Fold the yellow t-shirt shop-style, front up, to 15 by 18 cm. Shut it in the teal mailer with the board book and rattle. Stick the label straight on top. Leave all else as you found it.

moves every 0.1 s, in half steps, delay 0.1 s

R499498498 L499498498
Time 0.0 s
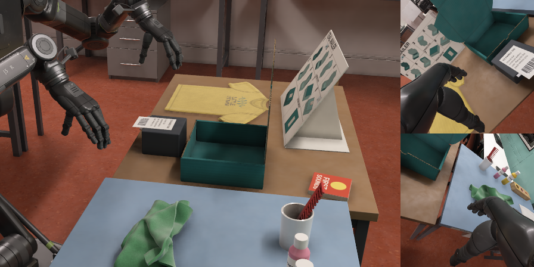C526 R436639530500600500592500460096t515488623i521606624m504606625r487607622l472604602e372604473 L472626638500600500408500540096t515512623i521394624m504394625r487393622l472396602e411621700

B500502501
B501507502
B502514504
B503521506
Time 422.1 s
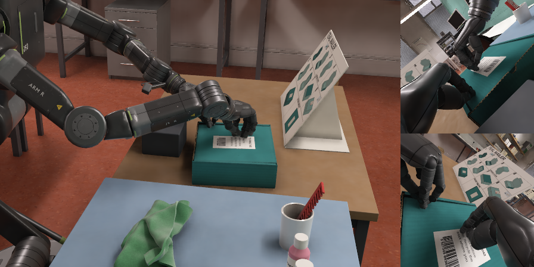C526 R530656577515595526559470575000t508548617i520542622m502554627r488551622l472553609e438629521 L512657596545586475425551541000t514451622i523452625m506449625r490458559l478459553e434621687

R471508503 Lt503488495i498507497m500510496l500500499
R471508503m501497499 Li498506497m499509496r500500498
R472508500 Lt502491496i498505497m499508496
R472508500 Lt501495498i499503498m499506497
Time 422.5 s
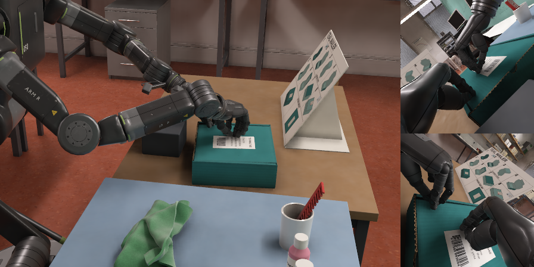C526 R525656578515595526559470575000t509543619i521547624m503553626r488551622l472553609e434633519 L512657596545586475425551541000t515451622i523452625m507449625r490458558l478459553e434621687

R472508500t501508497i499495498m501494497 Lt502493497m499507497r500500501
R470508501t502518492i499490496m501492496 Lt502492497i498505498
R469508499t502519492i499490496m501491496 Lt501493497i498504498
R470508498t501509496i500496498m501494497
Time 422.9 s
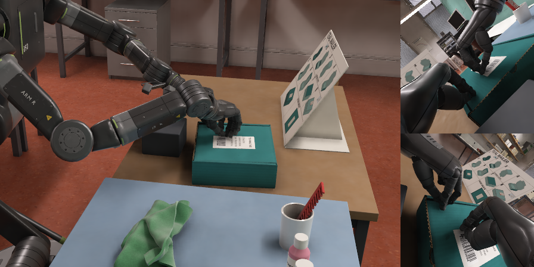C526 R519656578515595526559470575000t509545619i520545624m503552626r488551622l472553609e431636516 L512657596545586475425551541000t515451622i524452625m506449625r490458558l478459552e434621687

R472508497t501498500i500504501m501495498 Lt502492497
R476508499t501494502i501507503m501496499 Li498505498
R479508499
R486508498 Li498504498
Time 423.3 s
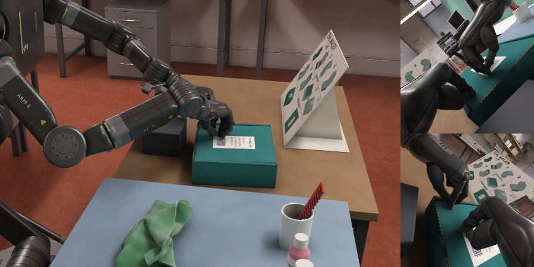C526 R514657578515595526559470575000t509546618i520544623m503553626r488551622l472553609e427639514 L512657596545586475425551541000t515451622i523452625m506449625r490458558l478459552e434621687

R492508499i500501500
Rm500496498
R496508498t501508497i499495498m501494497 Lt502491496i498505497m499508496
Rt500502500i500499500m501495498 Lr499500499
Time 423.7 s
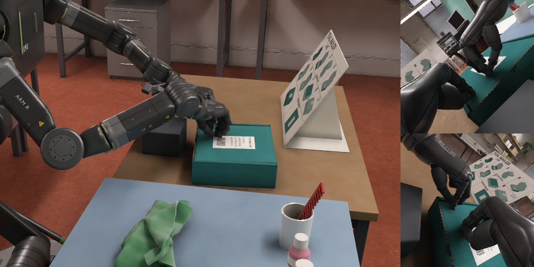C526 R513656578515595526559470575000t509543620i521547624m503553627r488551622l472553609e426639513 L512657596545586475425551541000t514451622i523452625m506449625r490458558l478459552e434621687

R500498500500500500500t500498501i500501501m500497499 Lt502490496i498506497m499509496
R499492498t499487503i501512503m500507501r499511502l498509502 Lt503488495i498507497
R497484497500500503500t498470503i502527504m499523502r499527503l497523503 Lm500510496
R498470491500502503500t497462501i501545501m500538500r499537501l499534500 Lt503489495i498506497m500509496r500499499l501500499
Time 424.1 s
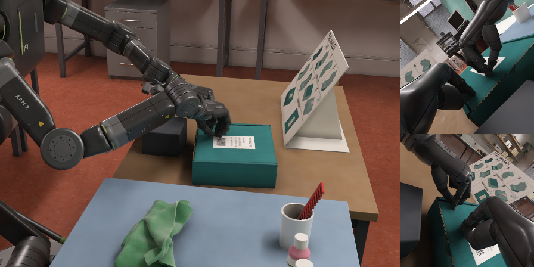C526 R512656578515595526559470575000t509542620i521548625m503553626r487553622l472555610e426639513 L512657595545586475425551542000t514451622i523453625m505449625r490458558l478459552e434621687

R498458488500504500500t502465500i499535500m501530499r501528499l501531496 Lt503491497i498505498m500508497
R495452484500506497500t504479499i499521497l502519495 Lt502493497i499504498m500507497l501500500
R491450476502510496500t504491500i499510497m501509498r501510498l502509497 Lt502492497r500500501l500500501
R488452469502512496500t503498501m500506499l501507497 Lt502493497
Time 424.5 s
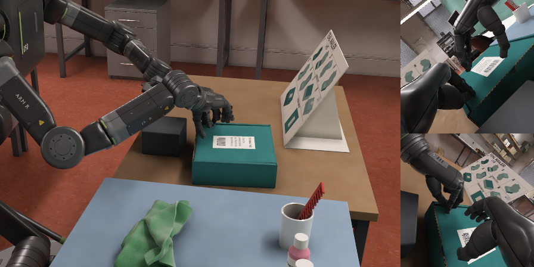C526 R512649575516595526561470573072t509501622i521589627m504588626r487588623l471589609e427638511 L512657595545586475425551542000t514451622i523452625m506449625r490457557l479459552e434621687

R486454463502512496500 Lt501497499i499502499m500505498r500501501
R481458461502510496500t502500501 Lr500501501l501501501
R481460461502512496500 Lr500501501
R480466462502514496500t502500501l499503499
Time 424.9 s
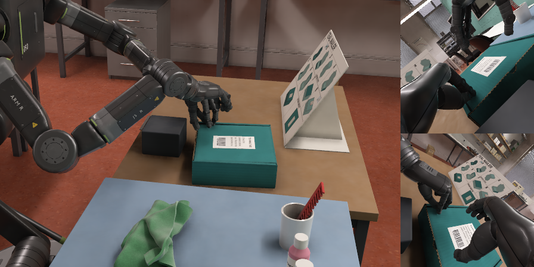C526 R509639568521594526566467567080t512499623i521594625m504594625r487595622l473593608e425637505 L512657596545586475425551541000t515451622i524452625m506449625r490458558l478459553e434621687

R478468464503514495500 Lr500500501l500500501
R476470463503514495500
R476472463502514496500
R473472463502514496500t501500500
